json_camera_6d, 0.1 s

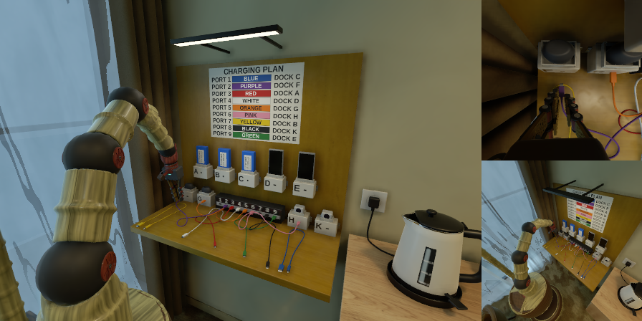R -318 190 1214, 8 89 44, 92 10 -38, 11. Base. Camera 552, 0 -97 -26
{"arm": {"position": [-0.318, 0.190, 1.214], "rotation": [0.384, -0.436, 0.814, 0.920, 0.101, -0.379], "gripper": 0.011}, "base": [0.000, 0.000, 0.000]}

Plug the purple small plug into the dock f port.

{"arm": {"position": [-0.312, 0.189, 1.227], "rotation": [0.422, -0.431, 0.798, 0.902, 0.110, -0.418], "gripper": 0.000}, "base": [0.000, 0.000, 0.000]}
